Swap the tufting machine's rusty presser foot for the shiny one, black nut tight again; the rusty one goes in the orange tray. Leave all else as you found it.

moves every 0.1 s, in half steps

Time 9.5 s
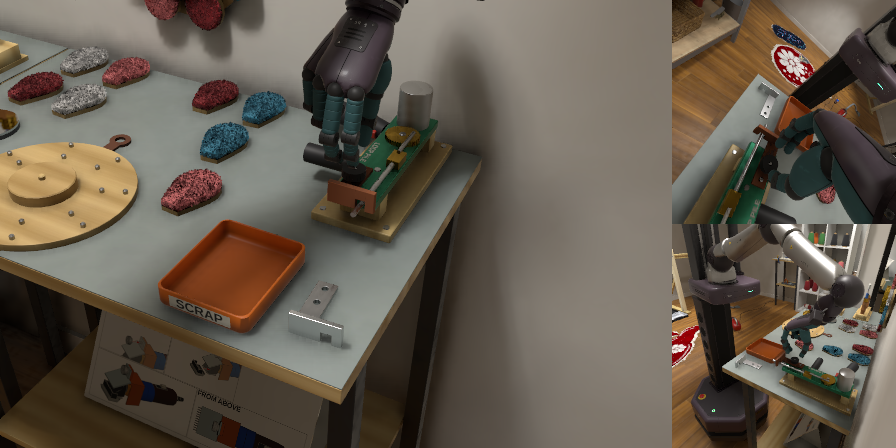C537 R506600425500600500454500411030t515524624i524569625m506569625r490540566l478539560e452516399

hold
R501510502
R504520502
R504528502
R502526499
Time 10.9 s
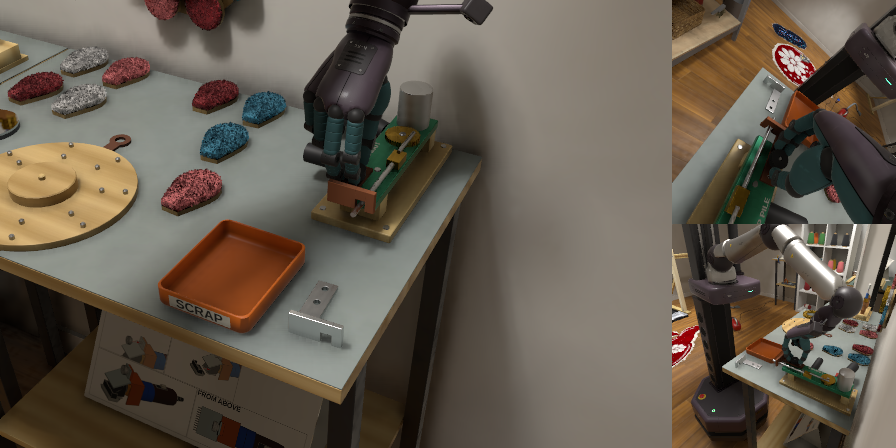C537 R506606426499600500454500411022t515528624i524565625m506565626r490540566l478539560e453521401

R500498496502492499500t500504500i500499500m500500499
R501498497502484499500t500507498i500497499m500497498r500500499l501500499
R501498497500476500500t502519493i499491497m499491496r500500497l501500498
R498498497499466498500t503530488i498485495m499485494l501500497
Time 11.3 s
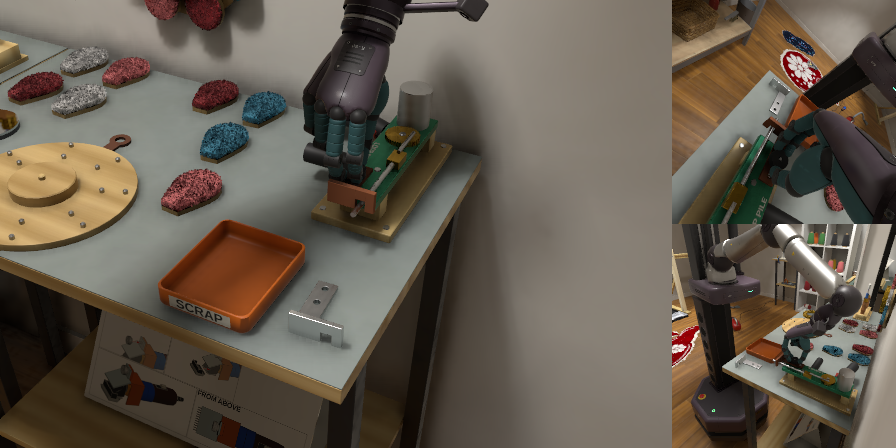C537 R506606426500600500463500407019t516530624i524564625m506564624r490540565l479539558e452519401

R499498498499460498500t503532487i497484495m499485494r500500497
R498498497500454500500t503531487i497484494r500500497l501500497
R501498497500448500500t502528489i498485495m500488495r500500497
R501498497500422500500t501522492i499488496m500491497r500500497l500500498
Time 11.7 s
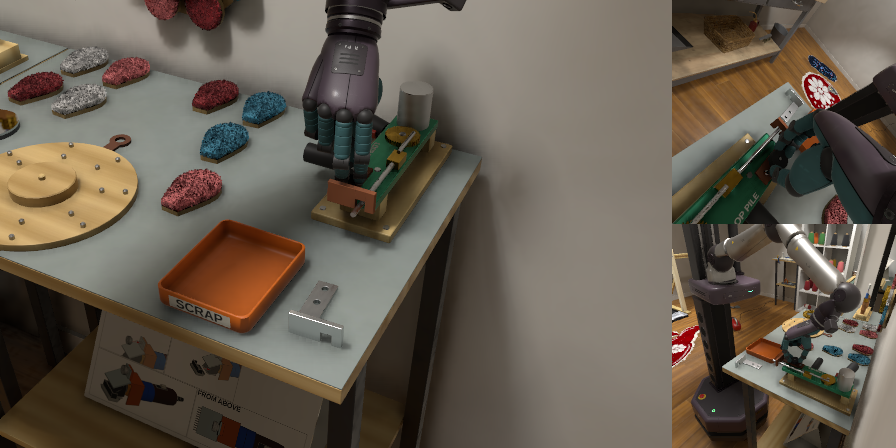C537 R506606426500600500490500401018t516531624i524564625m506562624r490540561l479539555e447515402

R501498497500394500500r500500497l500500498e437432497
R501498497500374500500l500500498
R501498497500366500500r500501497l500501498
R501498497501362497500t502524491i498488496m500490496l500501498
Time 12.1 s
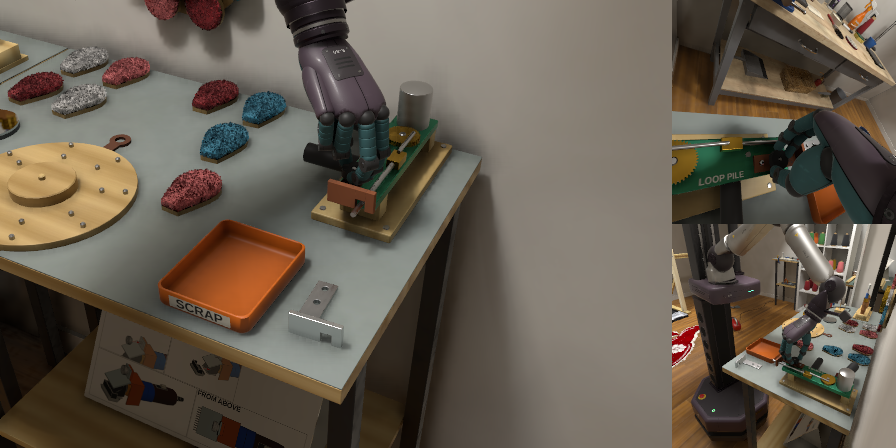C537 R506606425499600500558500418018t515530624i524563625m505562625r490540558l479540553e436503401

R501498497501362497500t502527489i498486495m500488495e455420455
R502498499502362499500t503531487i498485494m500487494r499501499l500501499
R502498499502362499500t503532486i498484494
R502498499502362499500r500501499l500501499
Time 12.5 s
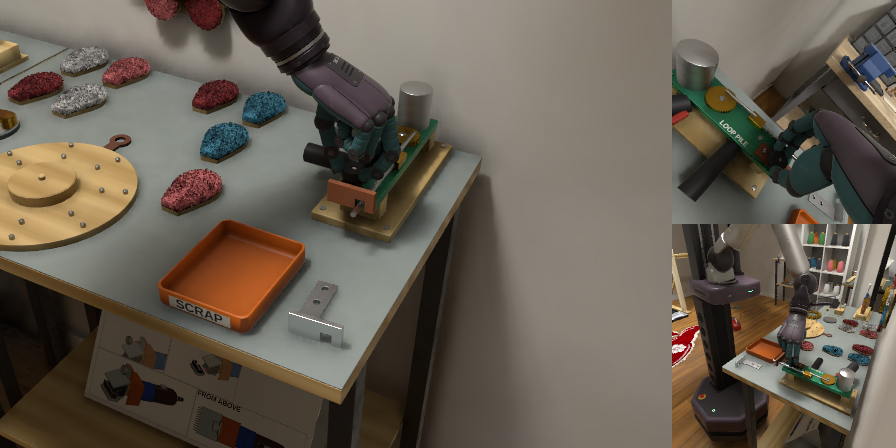C537 R506606425500600500599500486017t515530624i524563625m505562624r490541557l478541551e430490393

R500496500502364499500r500502499
R500496500502374499500
R500498500503386501500
R500498500503396501500e602482407
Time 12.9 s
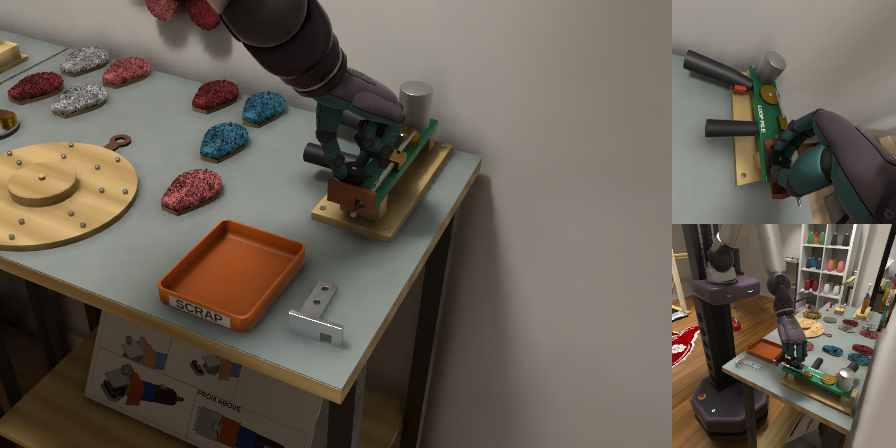C537 R506606425500600499583501555017t515531624i524563625m505562625r490543556l478542551e437484383

R501496502503402501500t502526490i497487496m500490496e592494421
R501496502502404499500t502524491i497488496m500491496
R501496502502402499500t502527489i498487495m500490495
R499496503501388502500t503531487i498485495m500488495
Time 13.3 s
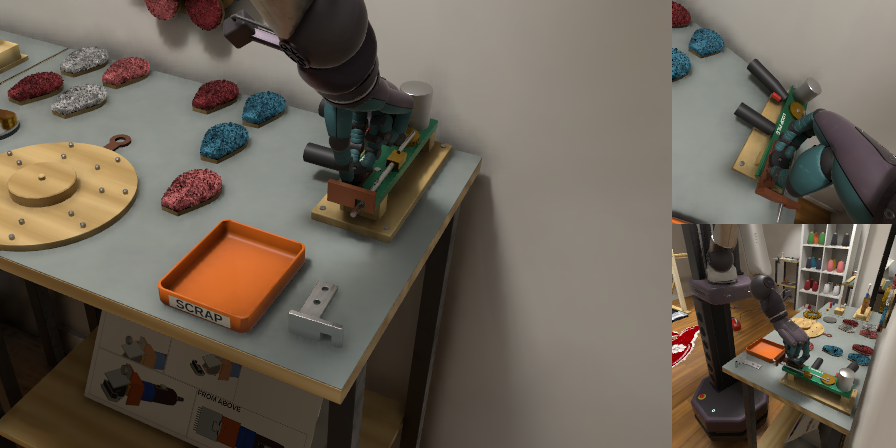C537 R506606425501600500539500592018t515530624i524563625m505562624r490543556l478542551e450484373

R501496502501376502500t503532486i498484494
R498496501501366502500
R498498501501364502500
R498498501500362500500
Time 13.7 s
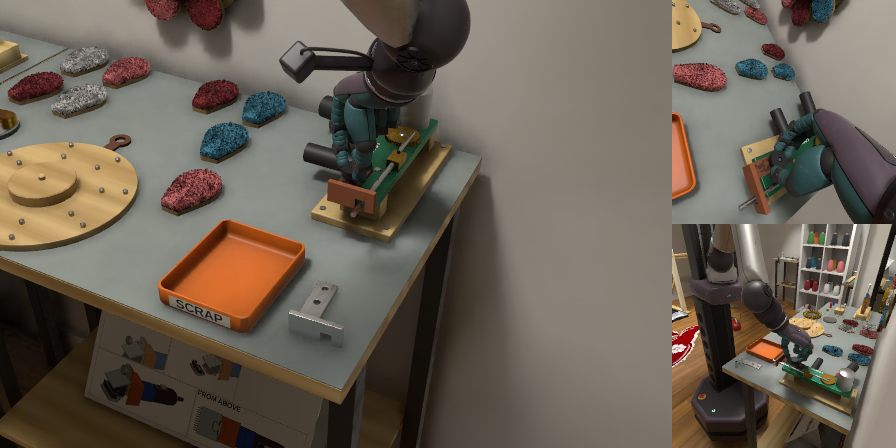C537 R506606425500600500464500593017t515530624i524563625m506562625r490543556l478542551e460492374

R498498501500362500500
R498496501500362500500
R497498499500362500500
R497498499500362500500
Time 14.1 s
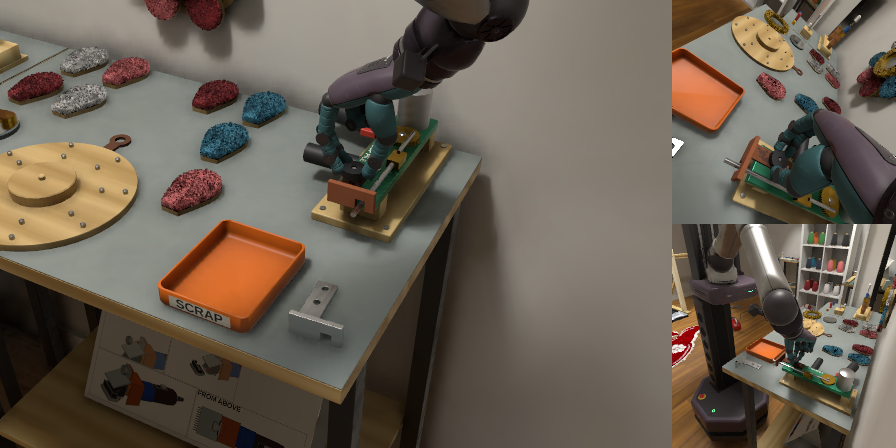C537 R506606425501600501408500538017t515530624i524563625m506562625r490543556l478542551e467507380

R497498499500362500500e493596575
R499498498498362501500e468592589
R497498499498378501500t503530487i498485494e452578589
R497496499498420501500t502523492i498489496m500492496
